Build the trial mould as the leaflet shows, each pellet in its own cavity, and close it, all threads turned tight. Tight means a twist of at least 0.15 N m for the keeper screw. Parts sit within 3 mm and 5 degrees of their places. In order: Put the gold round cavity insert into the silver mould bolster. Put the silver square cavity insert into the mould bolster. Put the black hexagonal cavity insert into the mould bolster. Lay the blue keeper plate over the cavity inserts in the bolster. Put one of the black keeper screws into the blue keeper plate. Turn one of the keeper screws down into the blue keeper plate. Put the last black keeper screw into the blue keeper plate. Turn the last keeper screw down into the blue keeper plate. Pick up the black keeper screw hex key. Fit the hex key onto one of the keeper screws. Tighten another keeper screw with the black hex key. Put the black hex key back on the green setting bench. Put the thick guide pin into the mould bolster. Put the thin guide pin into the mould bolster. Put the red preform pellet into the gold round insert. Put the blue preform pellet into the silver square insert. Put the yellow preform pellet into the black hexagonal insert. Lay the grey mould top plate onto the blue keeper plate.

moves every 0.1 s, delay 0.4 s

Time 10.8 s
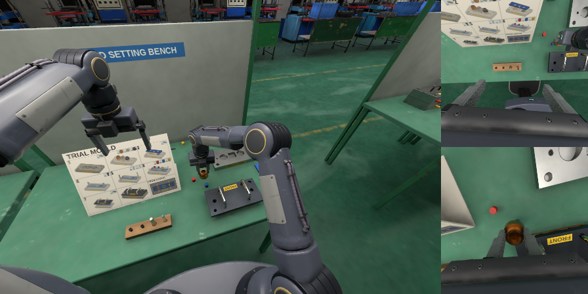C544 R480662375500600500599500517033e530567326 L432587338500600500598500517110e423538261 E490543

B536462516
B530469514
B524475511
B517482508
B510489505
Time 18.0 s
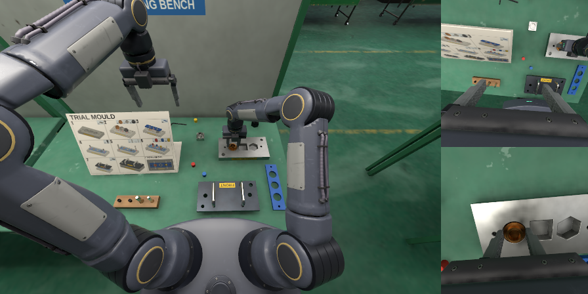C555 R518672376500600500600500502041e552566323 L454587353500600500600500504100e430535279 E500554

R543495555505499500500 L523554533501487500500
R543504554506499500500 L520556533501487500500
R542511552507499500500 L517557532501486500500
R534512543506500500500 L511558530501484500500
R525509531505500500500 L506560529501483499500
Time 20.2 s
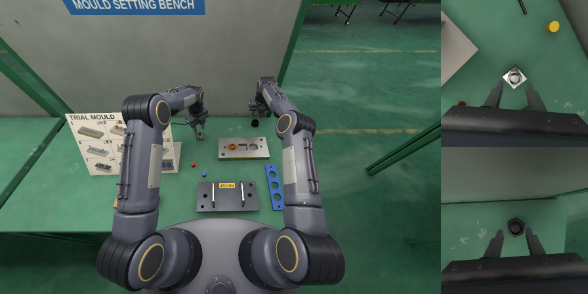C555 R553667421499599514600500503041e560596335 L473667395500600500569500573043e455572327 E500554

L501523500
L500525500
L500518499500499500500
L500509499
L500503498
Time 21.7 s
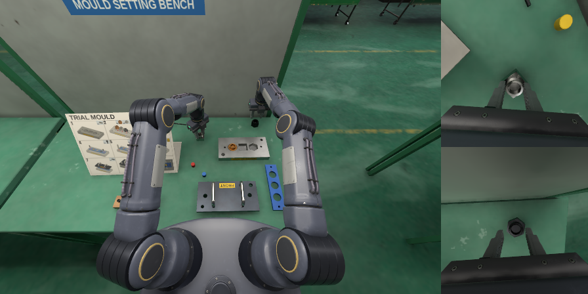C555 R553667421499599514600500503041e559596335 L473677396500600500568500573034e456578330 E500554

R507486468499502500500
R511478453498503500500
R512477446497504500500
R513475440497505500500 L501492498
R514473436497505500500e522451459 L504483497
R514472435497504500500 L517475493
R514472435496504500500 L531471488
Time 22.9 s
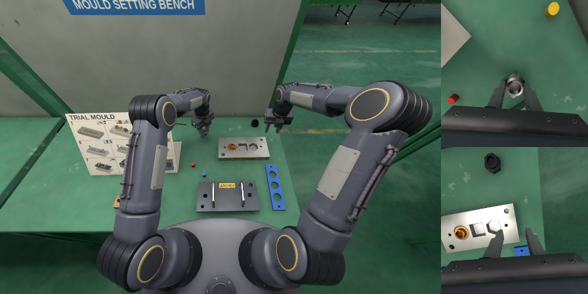C555 R563648374501600508600500492041e577552305 L482667392500600500568501573034e459573327 E500554

R512474440496504501500 L558504479
R510478451497504501500 L556510480501501500500
R507484464498503500500 L549513482
R503490479 L535514487
L519514493
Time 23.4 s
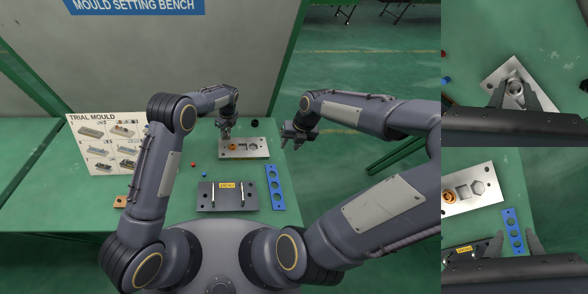C555 R571634342500600503599500483041e580537275 L512659382500600499569500573034e473567321 E500554

R499498498 L507509497
hold
hold
hold
L499498499
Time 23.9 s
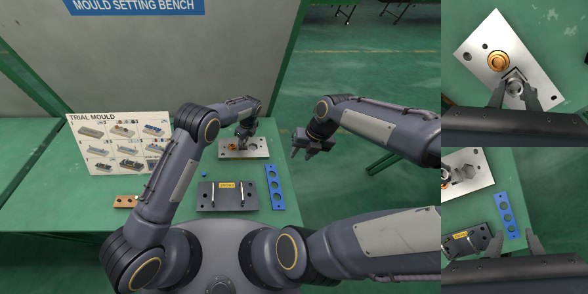C555 R573628329500600501598500480041e580534259 L531667375500600500569500572034e487574319 E500554

hold
hold
R499499500
L498498499
hold
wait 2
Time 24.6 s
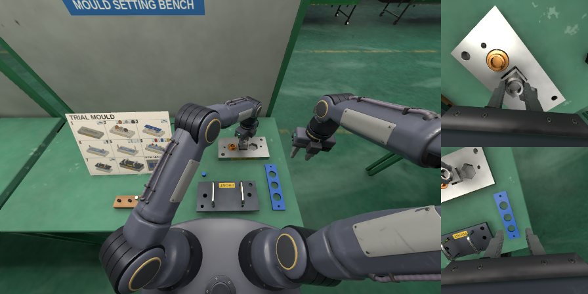C555 R573628329500600500598500480041e580534258 L531667375500600500569500572034e487574319 E500554

L499499499
L499501499
L499503498
L499503498
L500502499
L500503499
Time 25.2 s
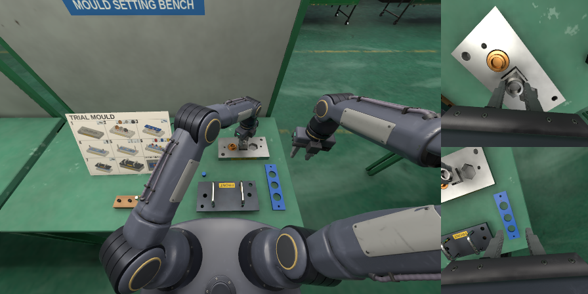C555 R573628329500600500598500480041e580534259 L531667375500600500569500572034e487574319 E500554

L499504499
L498504499
L499504499
L499504499
L499504499
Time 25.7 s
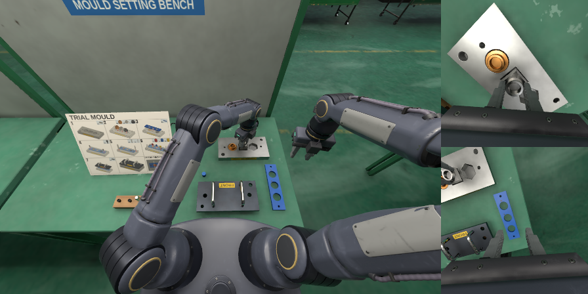C555 R573628329500600501598500480041e580534259 L531670375500600500569500572034e487575319 E500554

L499504499
L499504499
L499503499e498505505
L499503499
L499502499
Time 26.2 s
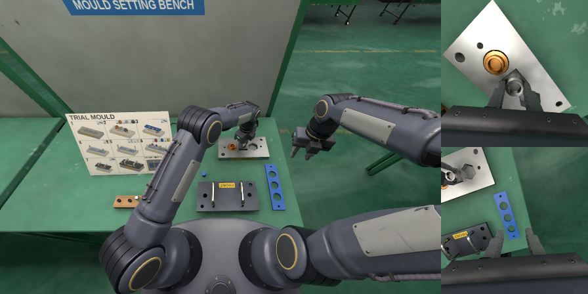C555 R573628329500600501598500480041e580534259 L531673375500600500569500572034e488577320 E500554

L499501499
L499501499
hold
L499502499
L499498499
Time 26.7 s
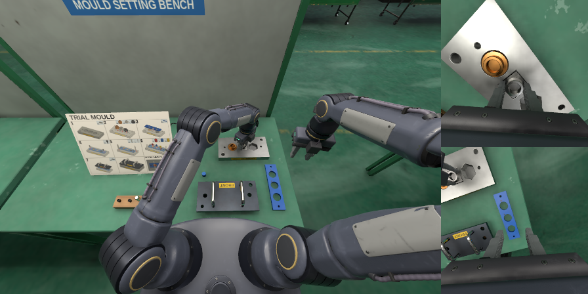C555 R573628329500600501598500480041e580534259 L531675375500600500569500572034e487578321 E500554

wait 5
L499499499500500500510
L499499499500500500508
hold
hold
hold
hold
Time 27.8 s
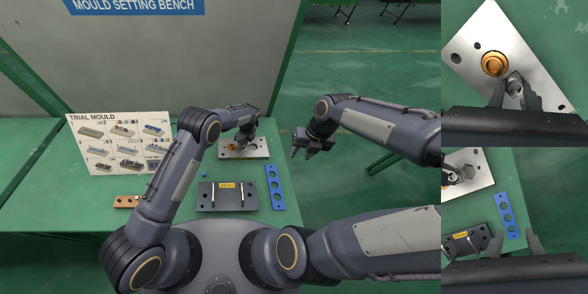C555 R573628329500600500598500480041e580534259 L531675375500600500569500572034e487578321 E500554

L499494498
L498485498
R497502506 L491479495500502500500
R494508520501498500500 L478479489500505500500
R490516537502497499500 L462481483500509500500
R487521551503496499500 L447481477500512500500
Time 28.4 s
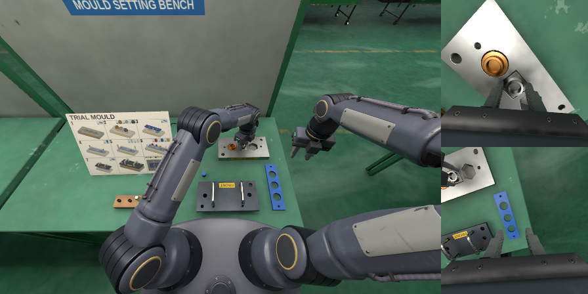C555 R573628329500600500598500480041e580534259 L531675375500600500569500572042e487578321 E500554

R485524559503495500500 L439481473500514500500
R484526562503495500500 L436481471499515500500
R484527563504495500500 L435482470499515500500
R484526562504495499500 L436483470500515501500
R485525561504495499500 L436484471500517501500
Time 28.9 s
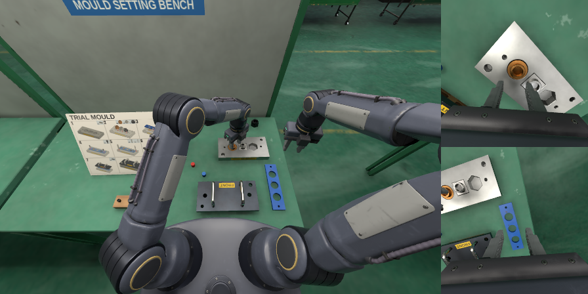C555 R570634344501600503599500483041e580537274 L516664369500600500577500563042e475563317 E500554

R485526563504495500500 L434485471499521500500
R485526564504495500500 L434485471499523500500
R485526563504495500500 L437485471500523501500
R485525560504495500500 L447486474500520501500
R487522554503496500500 L463490481499514501500
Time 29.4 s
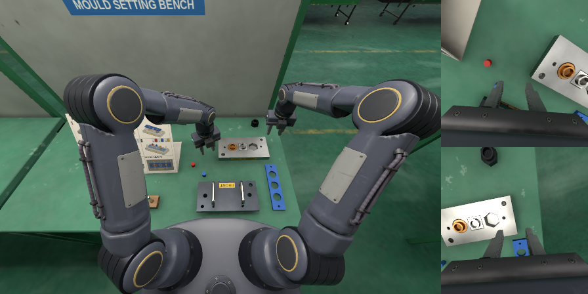C555 R563648376501600507600500492041e576551305 L483655354500600501592500539042e450545304 E500554

R489520549503496500500 L475493488499510501500
R491516540503497500500 L488496494
R494511529503498500500 L496498497500502500500
R497504514
hold
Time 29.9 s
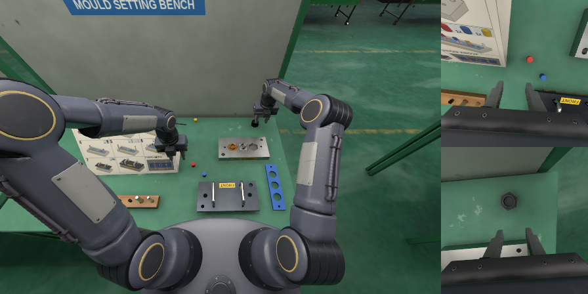C555 R556662409500599512600500501041e567577328 L455649341500600500600500504042e430538287 E500554

hold
hold
hold
hold
R501499499 L501500499
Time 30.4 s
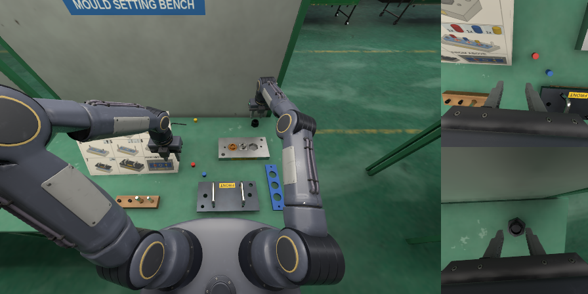C555 R553667421499599515600500504041e560595335 L451648339500600500600500499042e428538284 E500554

hold
R501500498
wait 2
R500499499500501500500
R500500499500508500500
R501502498500516500500
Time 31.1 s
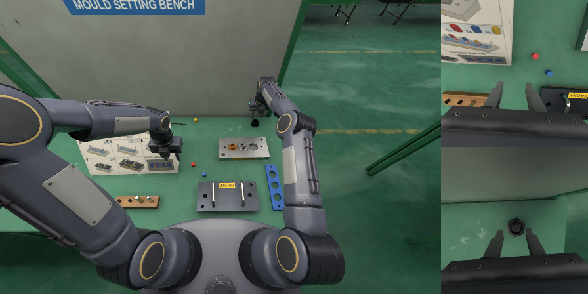C555 R553667421499599515600500504041e560595335 L451648339500600500600500499042e428538285 E500554

R501505498500525500500
R501508498500530500500
R501512498500525500500
R501515499500516500500
R501516498500508500500
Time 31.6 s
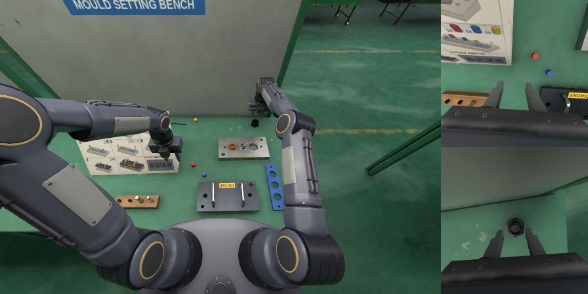C555 R554668421502599515599500488041e559595335 L451648339500600500600500499042e428538285 E500554

R501513498500503500460
R501507498
R500502499
hold
hold
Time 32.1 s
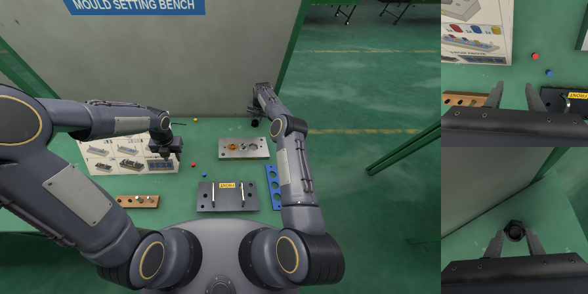C555 R554675421506599513590500457041e556600336 L451648339500600500600500499042e428538285 E500554

hold
R499489496500496500500
R498477493500490500500
R497468483501482500500
R495466471501476500500e523444482
R493466459500471500500
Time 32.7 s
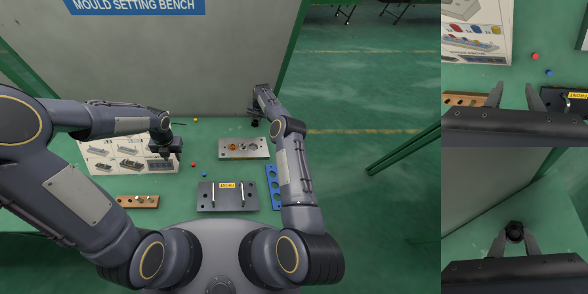C555 R554677421506599513590500456032e556602337 L451648339500600500600500499042e428538285 E500554

R491471450499468500500
R489478443500465500500
R488487438500463500500
R489501440499462500500
R490514446499462500500
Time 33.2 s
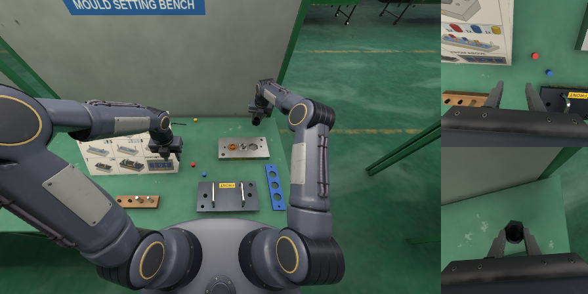C555 R552663410502599515599500490032e564578329 L451648339500600500600500499042e428538285 E500554

R493521461499468501500
R496521477499477501500
R498515490500487500500
R499507496500494500500
hold
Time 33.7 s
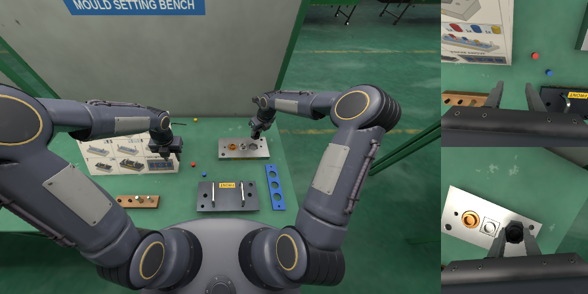C555 R546660381492599513584499554032e577559313 L451648340500600500600500499042e428538285 E500554

hold
hold
R500500499
R500501499
R501502499500501499500
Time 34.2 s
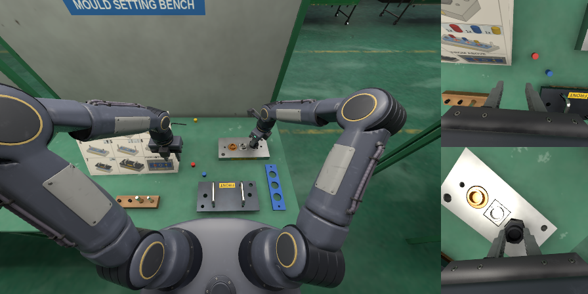C555 R545667375489599510569500572032e580561313 L451648340500600500600500499042e428538285 E500554

R501502500
R500503500
R500504499
R500504499
R500504499
R500504499
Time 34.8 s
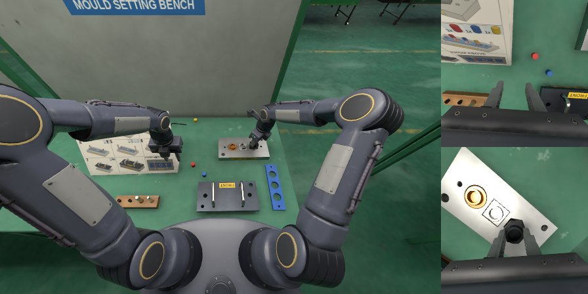C555 R545668375490599510570500572032e580562314 L451648340500600500600500499042e428538285 E500554

R500504499
R500504499
R500504499
R500504499
R500504499
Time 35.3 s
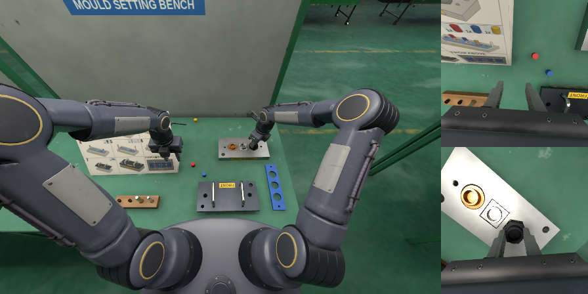C555 R545671375490599510570500572032e579563315 L451648340500600500600500499042e428538285 E500554

R500503499
R500502499
R500501499
R500501499
R500501499
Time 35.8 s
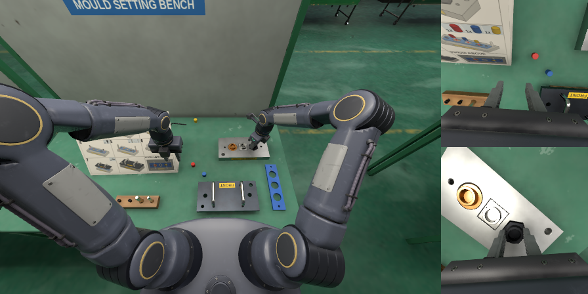C555 R545674375490599510570500572032e579565316 L451648340500600500600500499042e428538285 E500554

R500502499
hold
R500499499
hold
hold
hold
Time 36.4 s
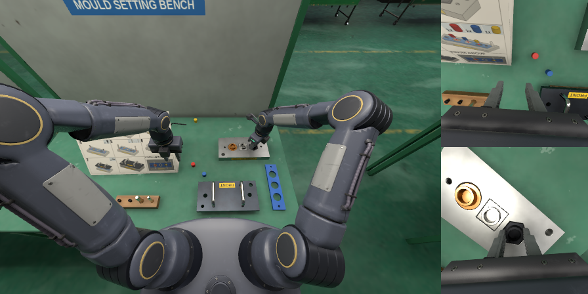C555 R545675376490599510570500571032e579565317 L451648340500600500600500499042e428538285 E500554

hold
hold
R500499499500500500510
R500499498500500500509
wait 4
R500495499500500500527
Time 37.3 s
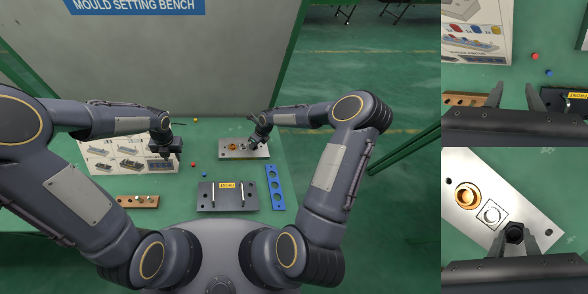C555 R545675375490599510570500572032e579565317 L451648340500600500600500499042e428538285 E500554

R501485499500501500500
R503476492499505499500
R508472480497511497500
R515477463495517496500
R520485449493522495500
R523496440492525495500
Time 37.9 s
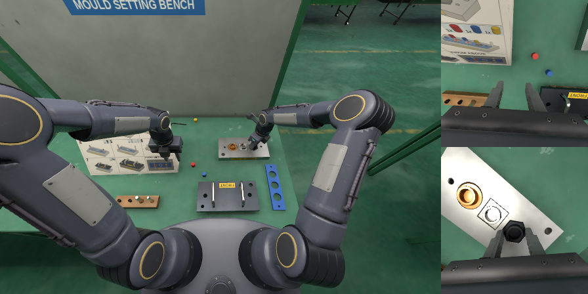C555 R545672375490599510570500571047e579564316 L451648340500600500600500499042e428538285 E500554

R523508437491526496500
R523517436490526497500
R523520438490526497500
R520517446491523498500
R515512459493518499500
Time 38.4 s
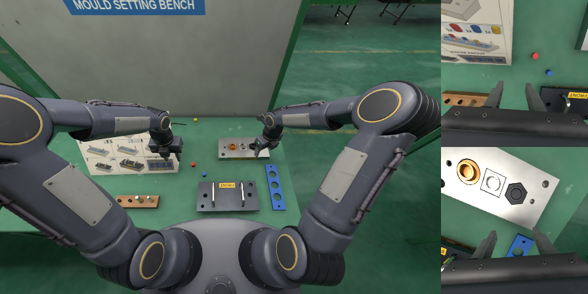C555 R553663355499600503589500545068e578550302 L451648340500600500600500499042e428538285 E500554

R509508474496511500500
R504504488498504500500
hold
hold
hold
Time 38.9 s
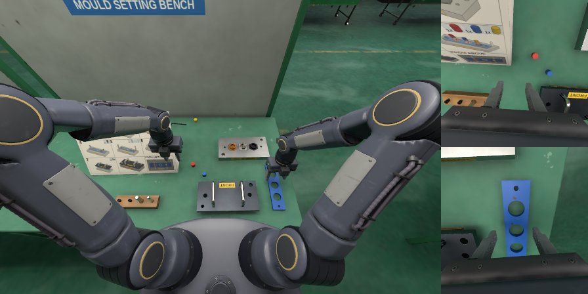C555 R563672326500599487600500504068e579546297 L451648340500600500600500499042e428538285 E500554

hold
hold
R499499500
hold
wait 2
R500511498500501500500
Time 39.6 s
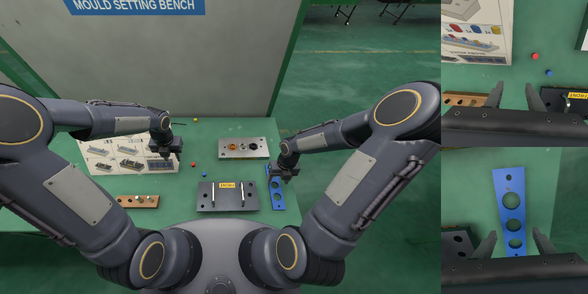C555 R564673323500599485600500500068e580547297 L451648340500600500600500499042e428538285 E500554

R500522497
R499523498
R499517499
R500509499
R500503499
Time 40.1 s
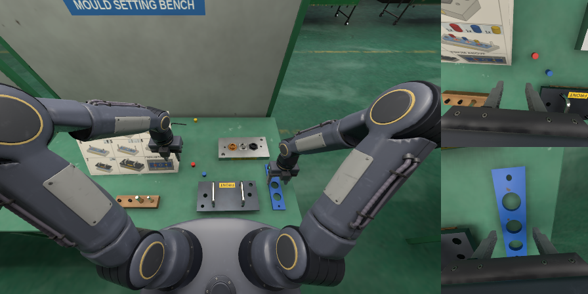C555 R564676323500599485600500500068e580547298 L451648340500600500600500499042e428538285 E500554

hold
R500499499500500500460
R500499499500500500460
R500499499500500500460
hold
R500499499500500500460
R500499499500500500490
